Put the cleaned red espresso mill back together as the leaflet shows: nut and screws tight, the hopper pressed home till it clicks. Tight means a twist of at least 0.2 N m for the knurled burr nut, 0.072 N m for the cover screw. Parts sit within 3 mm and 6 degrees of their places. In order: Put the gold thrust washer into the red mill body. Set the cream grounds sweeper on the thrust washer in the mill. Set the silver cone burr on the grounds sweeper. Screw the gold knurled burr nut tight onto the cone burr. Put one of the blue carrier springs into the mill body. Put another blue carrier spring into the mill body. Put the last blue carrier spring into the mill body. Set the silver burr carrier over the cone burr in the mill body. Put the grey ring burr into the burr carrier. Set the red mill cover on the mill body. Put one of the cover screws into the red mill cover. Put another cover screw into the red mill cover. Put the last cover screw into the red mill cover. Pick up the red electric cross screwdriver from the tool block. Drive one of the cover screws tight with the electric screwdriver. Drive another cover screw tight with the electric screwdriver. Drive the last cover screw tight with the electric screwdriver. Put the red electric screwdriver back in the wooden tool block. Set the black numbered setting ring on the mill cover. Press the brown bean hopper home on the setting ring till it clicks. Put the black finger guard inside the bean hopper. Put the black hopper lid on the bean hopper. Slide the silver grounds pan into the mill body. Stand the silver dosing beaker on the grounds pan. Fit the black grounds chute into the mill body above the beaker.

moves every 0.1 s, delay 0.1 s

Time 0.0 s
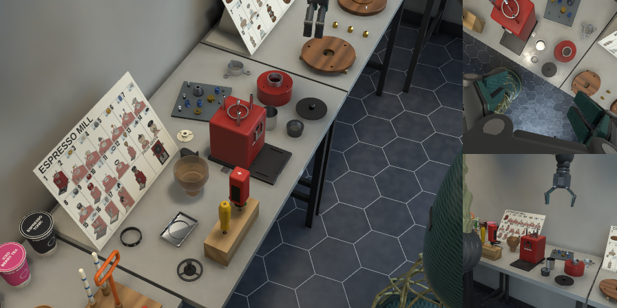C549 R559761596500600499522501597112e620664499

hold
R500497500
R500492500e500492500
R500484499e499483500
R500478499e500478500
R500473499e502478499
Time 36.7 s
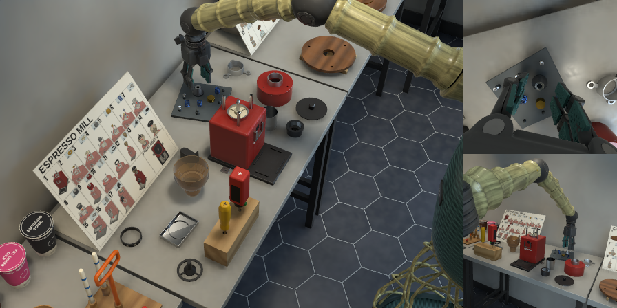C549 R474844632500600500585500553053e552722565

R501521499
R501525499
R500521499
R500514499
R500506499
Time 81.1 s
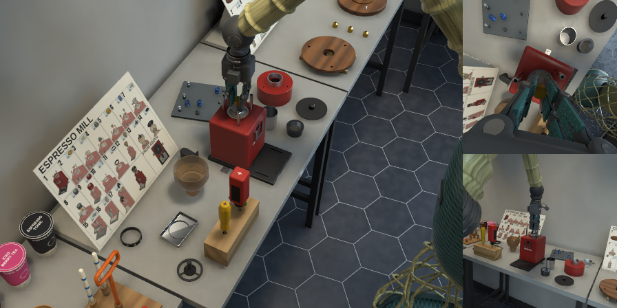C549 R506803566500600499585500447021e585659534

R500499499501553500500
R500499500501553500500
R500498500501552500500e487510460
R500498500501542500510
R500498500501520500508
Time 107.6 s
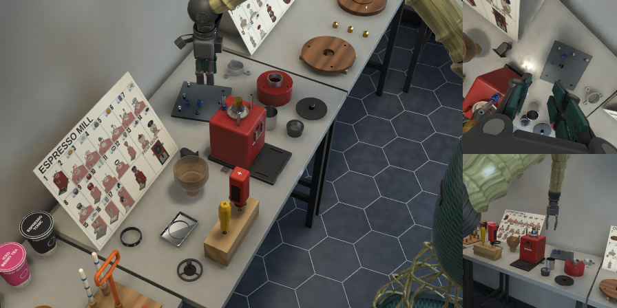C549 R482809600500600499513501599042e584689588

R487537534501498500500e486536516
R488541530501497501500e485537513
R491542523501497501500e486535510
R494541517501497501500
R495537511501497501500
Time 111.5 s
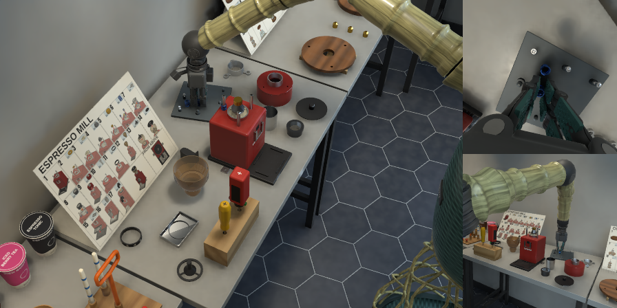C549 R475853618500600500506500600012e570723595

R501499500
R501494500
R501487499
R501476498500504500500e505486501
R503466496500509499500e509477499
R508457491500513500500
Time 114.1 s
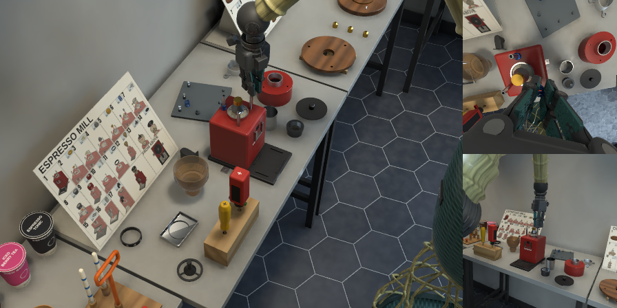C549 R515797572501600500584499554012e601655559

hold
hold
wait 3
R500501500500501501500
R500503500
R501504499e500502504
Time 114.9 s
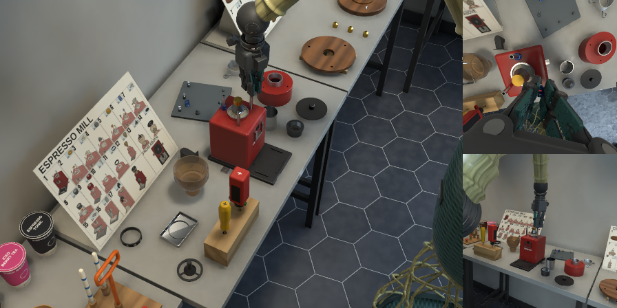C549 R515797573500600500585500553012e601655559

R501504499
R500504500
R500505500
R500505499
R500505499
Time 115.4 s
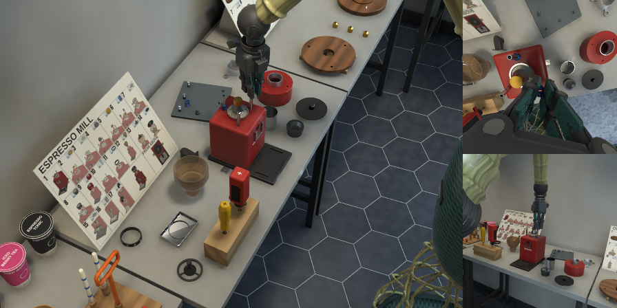C549 R515799572500600500585500553012e600656561

R500504500
R500505500
R500505500
R500506499
R500505499
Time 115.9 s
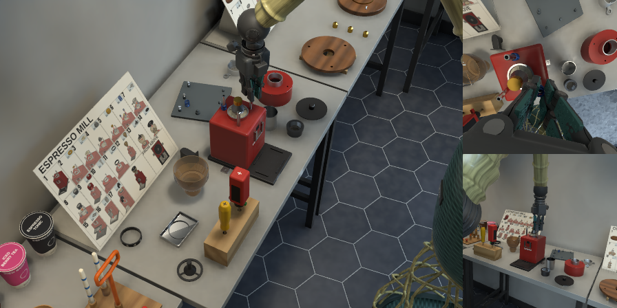C549 R515802573500600500585500553012e598657561

R500505500
R500505500
R500506500
R500506499
R500506499
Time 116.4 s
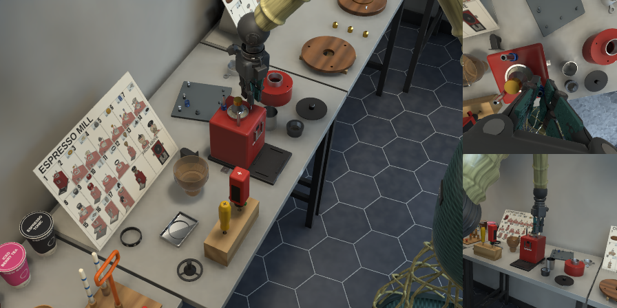C549 R515805573500600500585500553012e596659561

R500505500
R500505500
R500505500
R500506499
R500505499
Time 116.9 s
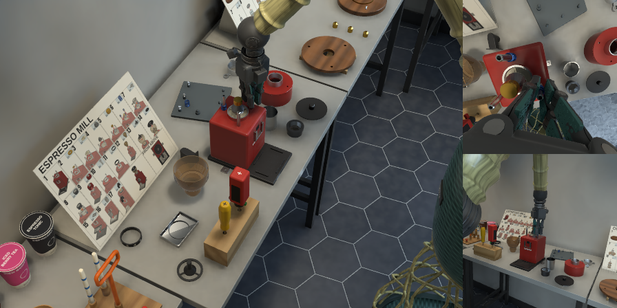C549 R515809572500600500585500553011e595660561

R500505500
R500506500
R500505500
hold
hold
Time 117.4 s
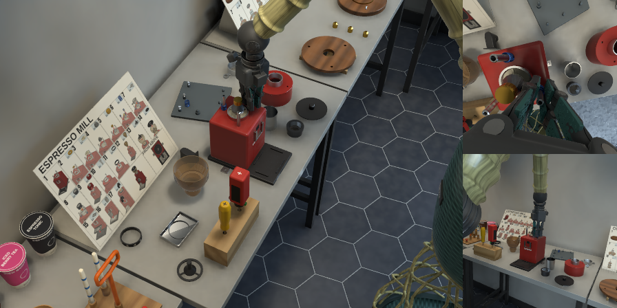C549 R515811573500600500585500553011e593661561

R500499499500500500510
R500500499500500500508
hold
hold
hold
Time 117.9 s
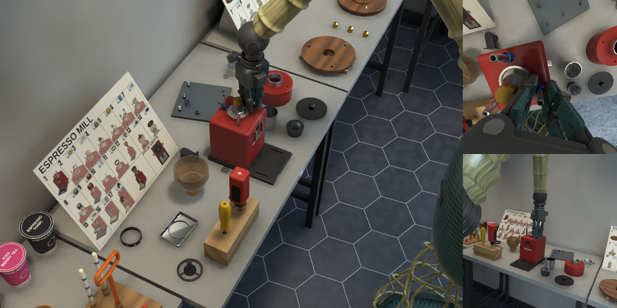C549 R515811572500600500585500553020e593661561

hold
R500494500
R500488500
R501480500
R501473499
R500467500500499500500e519487500
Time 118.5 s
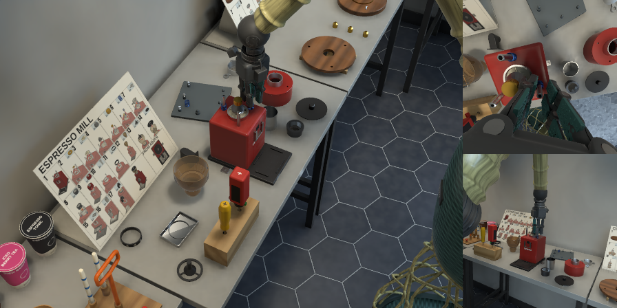C549 R515803572500600500585500553020e598657560

R497467503e518489503
R489477516500498500500e508499510
R480492529500497499500e496512518
R474511535500497499500
R471524535500497500522
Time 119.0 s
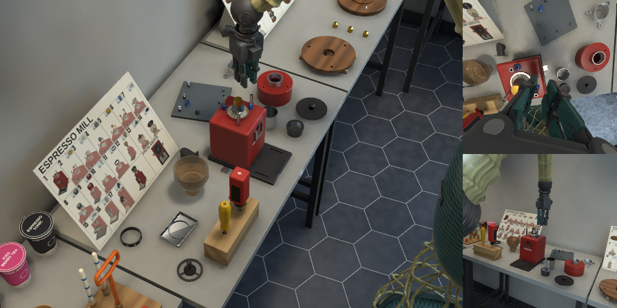C549 R508795583500600500582500557020e599660567

R470529530500497500500
R469530526501497500500
R468532525501497501500
R467533524
R467533524500498501500
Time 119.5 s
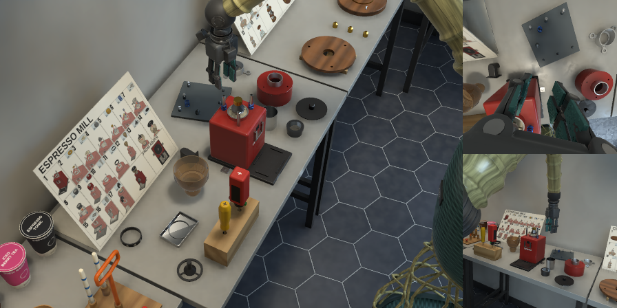C549 R491812598501600500580500561042e584679576

R466533524500497501500e473544515
R466533524501497501500e474546514
R467533524501498501500
R468532523500498501500
R471529520500498501500
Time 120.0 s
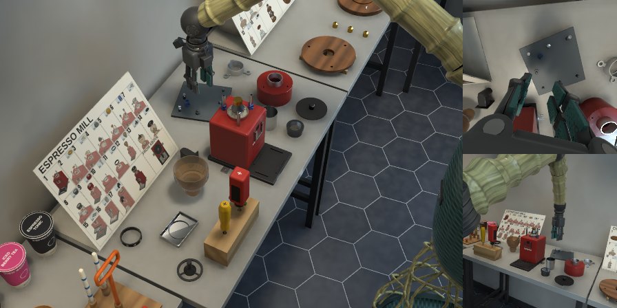C549 R474829611501600499577500564042e570704582

R476527516501498501500
R483526511501498501500
R489524505
R494520502500499501500
R498514501
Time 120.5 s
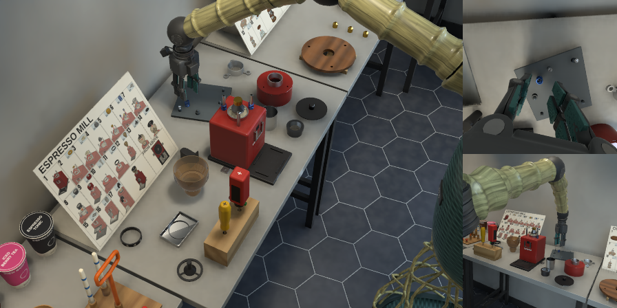C549 R466843617501600499575500566042e562721583

R500508500501499501500
R500503499
hold
hold
hold
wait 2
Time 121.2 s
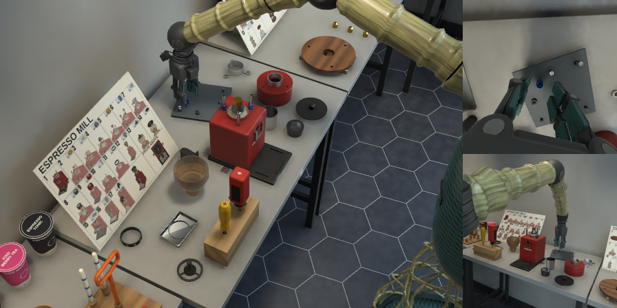C549 R466845617500600500574500567042e562722583

hold
R500504500500500500483
R500509500
R500515500
R500517499
R501515499
R500509500
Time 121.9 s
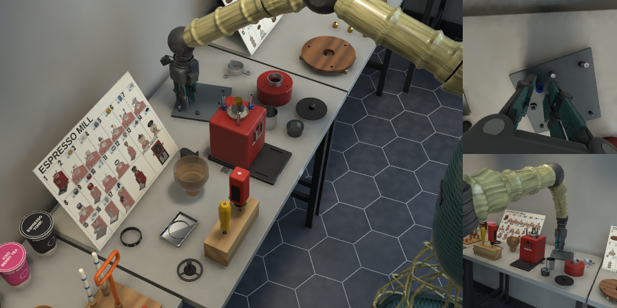C549 R466852617500600500574500567025e560727583

hold
hold
R500500499500500500484
hold
hold
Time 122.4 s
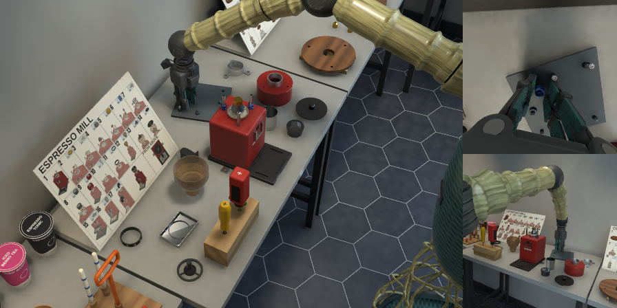C549 R465853618500600500574500567012e560728583

hold
hold
R500499500500500500496
hold
hold
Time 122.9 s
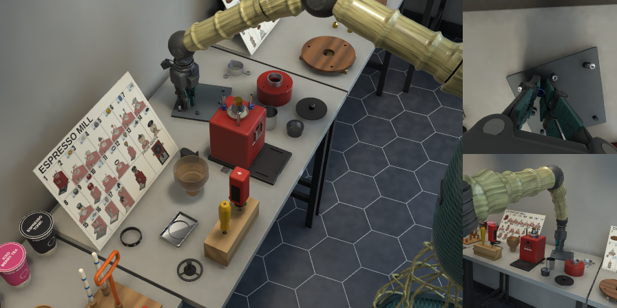C549 R465853618500600500574500567012e560728583

hold
R501494499
R501488499
R501476498500497500500
R502467497500494500500
R505458492500491500500e514467503
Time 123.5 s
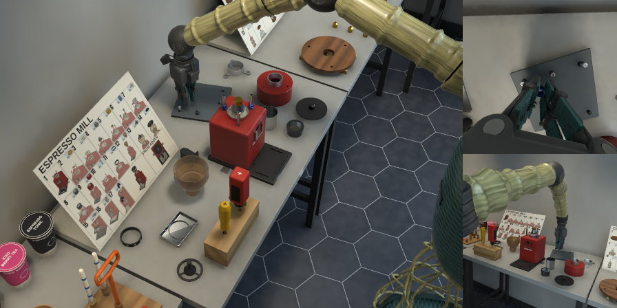C549 R466844617500600500571500570012e562721583

R509453486500489500500e518460503
R514453480500488499500
R517455475500488499500
R517457473500489499500
R518457473499489499500
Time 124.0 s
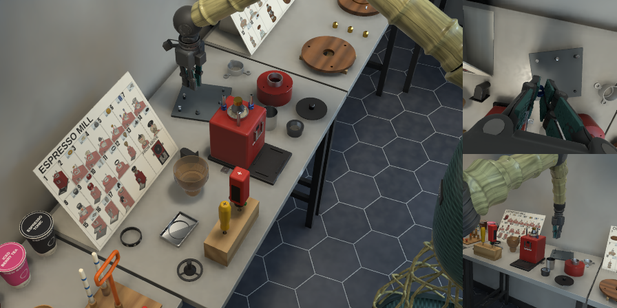C549 R473820606499600501555500584012e573698582

R518458473499488499500
R518458473500488499500
R518460471500488499500e524468495
R519462469500488499500e526470497
R522468466499487499500e525471495
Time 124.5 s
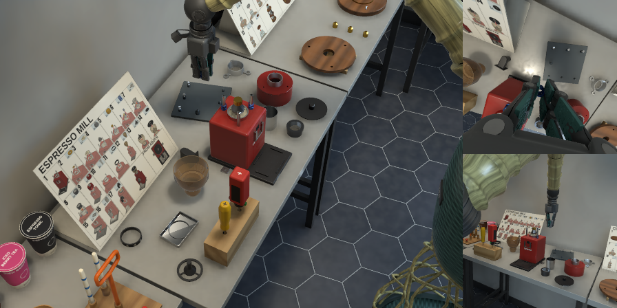C549 R482798591499600501535500594012e586679579

R525475462499487499500e524472493
R527485458500487499500e521476492
R528493456500487499500
R527501458499488499500
R525505461499490499500
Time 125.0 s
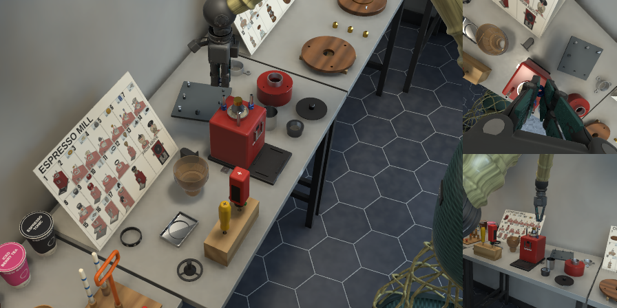C549 R496791570499600500512500599012e597666574

R522506466500491499500
R518505471500492500500
R514507477499494500500
R510509485499495499500
R505508492500496499500
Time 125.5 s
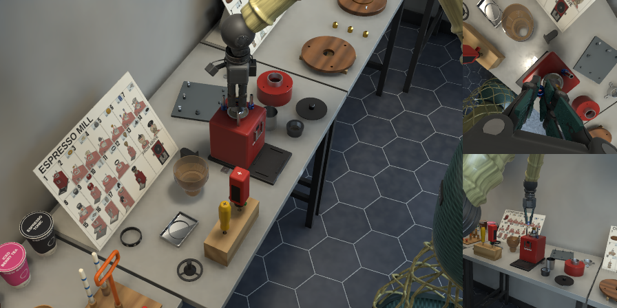C549 R506795555500600500497500600012e599662570

R502507496
R501503498500499500500
hold
hold
hold
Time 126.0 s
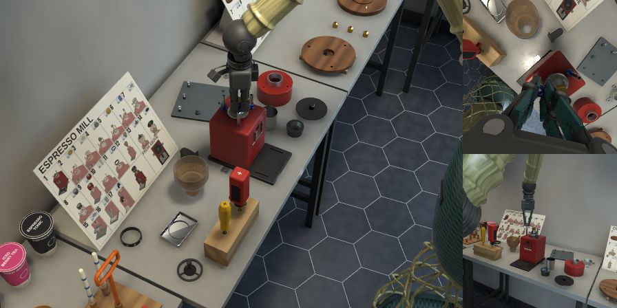C549 R506797555500600500496500600012e598662570

hold
R500500500
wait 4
R500501500
R500503500
R500505500
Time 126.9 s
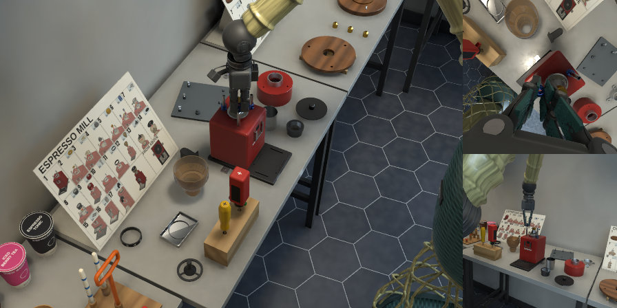C549 R506797555500600500496500600012e598663570

R500505500
R501504500
R501504499
R500504499
R500505500
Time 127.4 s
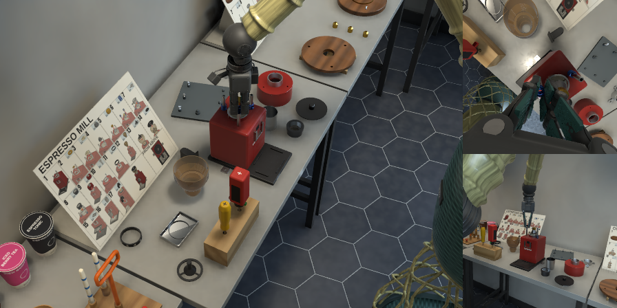C549 R506800555500600500496500600012e597663570

R500505500
R500505500
R500505499
R500506499e498504504
R500506500e498504504
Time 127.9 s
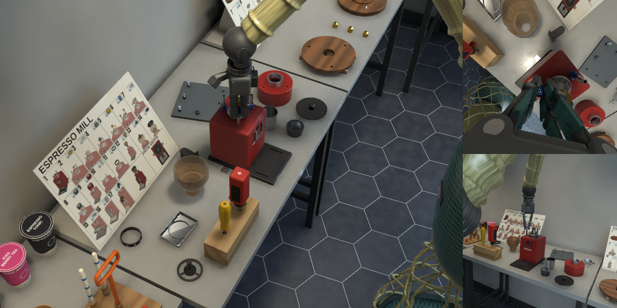C549 R506803555500600500496500600011e595665571

R501506500e498503502
R500505500e498502500
R500505500e497502500
R500505500e497502500
R500505500e497501500
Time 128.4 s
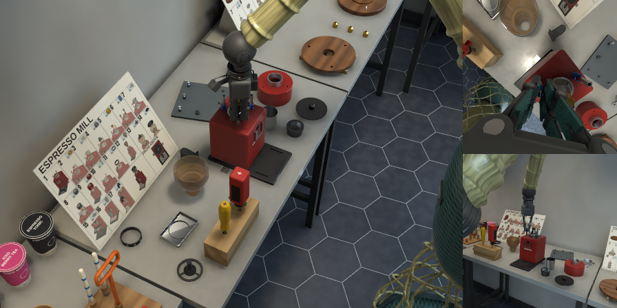C549 R506806555500600500496500600011e593666571

R501505499e497502499
R501506499e497502499
R500506500e497503500
R500506500e497503500
R500506500e497502500
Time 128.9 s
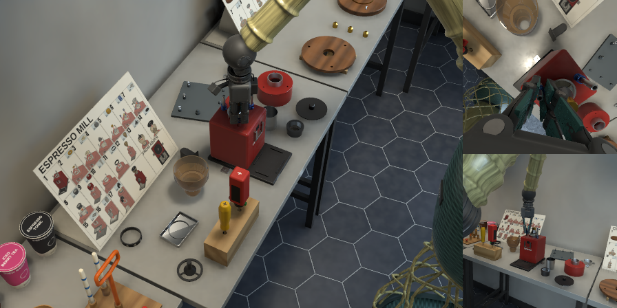C549 R506809555500600500496500600011e592668571

R500505499
R500505499
R500504500
hold
hold
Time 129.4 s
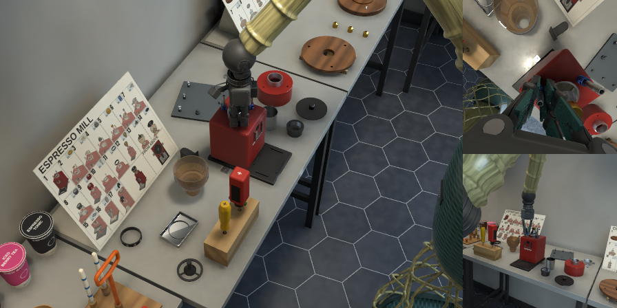C549 R506812555500600500496500600011e590669571

hold
R500500499500500500510
R500500499500500500508
hold
hold
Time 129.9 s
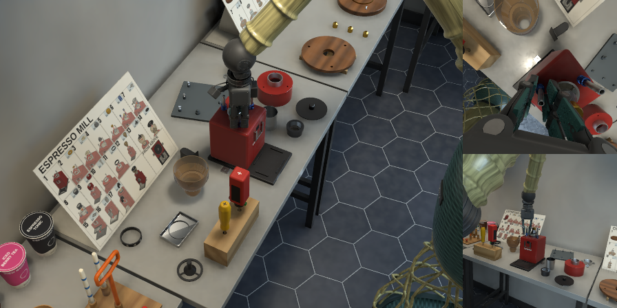C549 R506811555500600500496500600019e590669571

hold
hold
R500496501
R500489501
R501479500
R501471499
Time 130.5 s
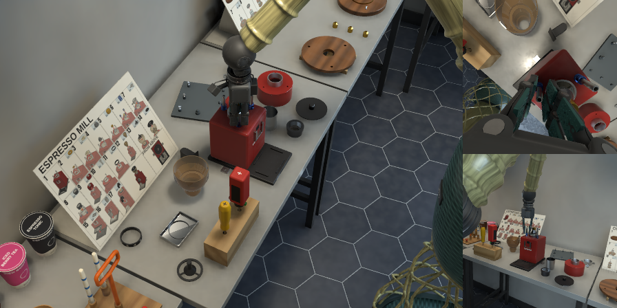C549 R506807555500600500496500600020e593666571

R500466500500498500500
R500466505500496500500
R499471521500493500500e521497519
R499481537500491500500e519506530
R499494548500491500500
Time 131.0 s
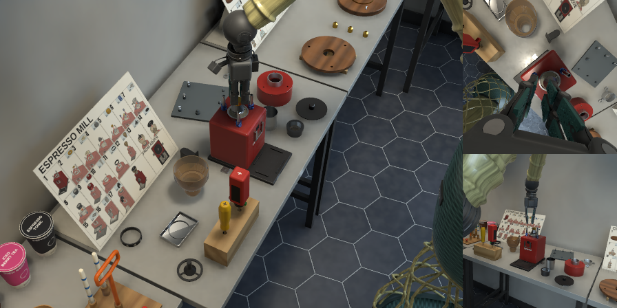C549 R506791564500600500486500599020e604663578

R498505552500492500540
R498510551500493499540
R498511550500493500540e505521530
R498513552501492500538e505523530
R498514551501492500500
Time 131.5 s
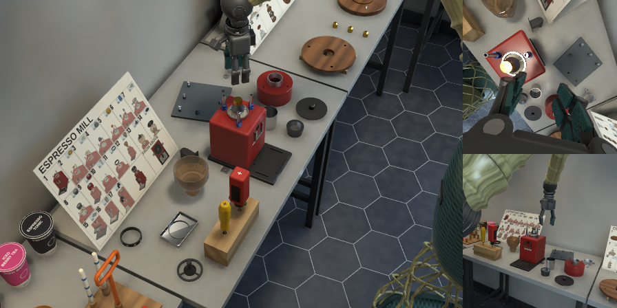C549 R505796592500600499472501596073e608674595

R498517550501493500500
R498518548500493500500
R498520547500492500500
R498523547501492501500e500528522
R498526546501493501500e499529521
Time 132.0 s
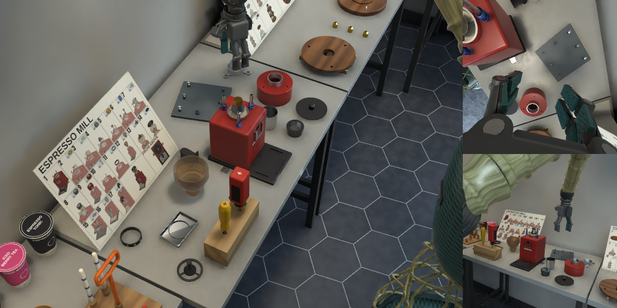C549 R504806619500600499459501591074e608688608

R498527545501493500500e497530519
R498528543501492500500
R498529543501492501500
R498529543501493501500
R498529542500493501500
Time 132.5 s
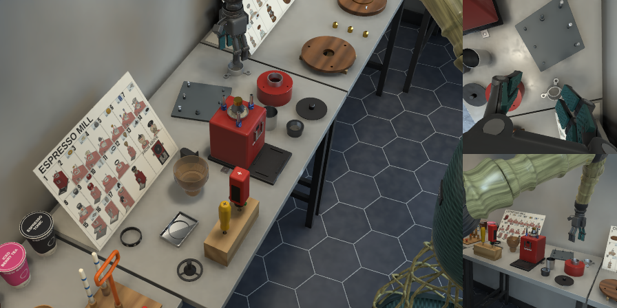C549 R504822643500600500446501584074e605705617

R498532537500493501500
R498534531501493500500
R498532521501493500500
R498530513501494501500e493526506
R499525506501496501500
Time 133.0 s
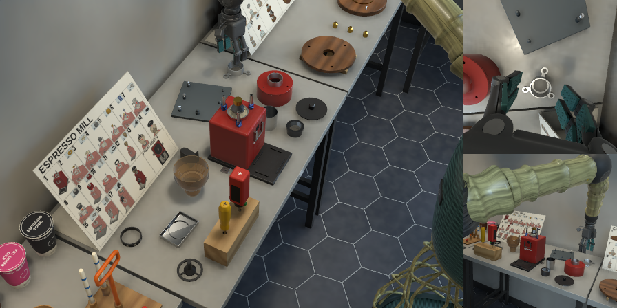C549 R503841659501600499435501576074e601722621

R500521502501497501500
R499514500
R499508499500499501500
hold
hold
